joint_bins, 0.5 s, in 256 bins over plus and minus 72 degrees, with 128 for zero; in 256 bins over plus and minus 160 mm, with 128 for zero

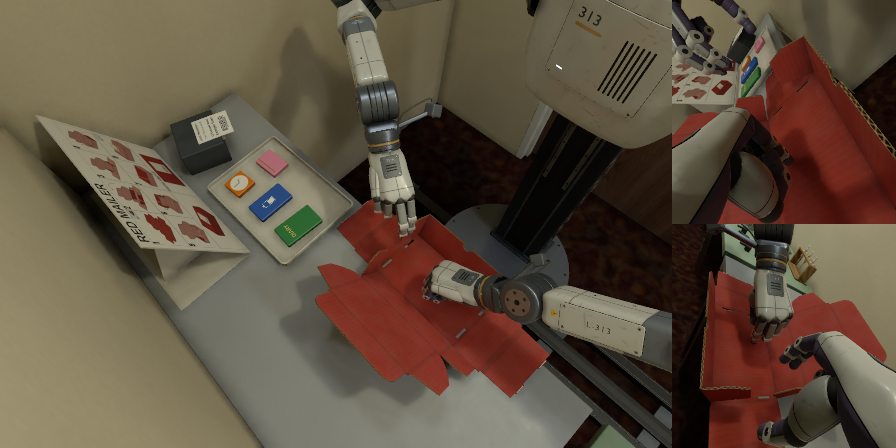R joints 26 60 -47 129 61 -47 -4, 415 -135 943, 9 14 -99, 51 84 17, 74, tips 15 3 125, 23 92 126, 6 93 125, -10 40 66, -22 39 60. L joints 82 34 -125 106 31 -11 25, 454 19 846, 24 -12 -96, -5 99 -13, 0, tips 21 -44 81, 16 -56 127, 6 -43 75, -10 -40 67, -22 -39 60. Torso joints 765. Base. Camera 760 143 1725, -27 -39 -88, -74 67 -8

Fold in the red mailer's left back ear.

146 105 115 122 123 107 113 87 128 142 128 128 111 128 128 113 128 128 128 128 128 128 128 146 136 103 124 152 160 146 0 128 128 128 128 131 127 128 128 128 128 128 128 128 128 128 128 128 128 128
